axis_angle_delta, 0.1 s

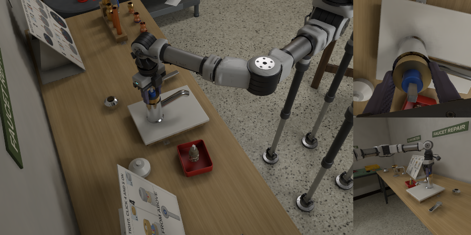R 822 -137 158, 0 1 -100, -91 -40 0, 49. Base. Camera 1055 677 1068, -23 -59 -78, -91 41 -4

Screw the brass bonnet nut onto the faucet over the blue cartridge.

position: 0.0 0.0 0.0; rotation: -0.01 -0.01 -1.00 1.7; gripper: 7.0
base: 0.0 0.0 0.0
